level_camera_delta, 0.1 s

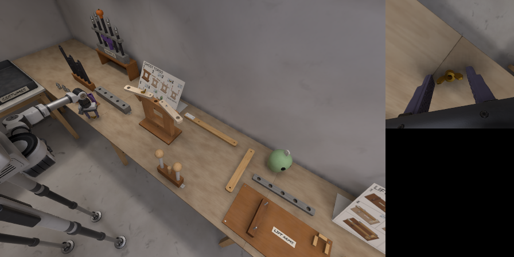R -713 1033 884, 0 100 0, -98 0 -22, 52. Base. Camera 1050, 4 79 61, 100 -5 0

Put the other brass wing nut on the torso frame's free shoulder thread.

R500500500500500500460
